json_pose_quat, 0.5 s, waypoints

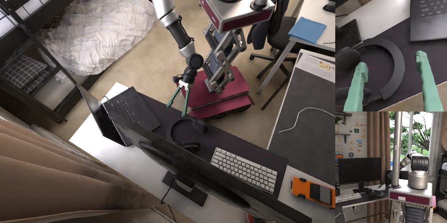R 480 447 115, 52 49 -70, 53 -83 -19, 90. Camera 565 867 926, -4 -46 -89, -96 26 -9
{"arm": {"position": [0.480, 0.447, 0.115], "rotation": [0.188, -0.896, -0.223, -0.335], "gripper": 0.090}}

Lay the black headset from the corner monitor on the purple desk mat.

{"arm": {"position": [0.466, 0.434, 0.162], "rotation": [0.187, -0.896, -0.223, -0.334], "gripper": 0.096}}
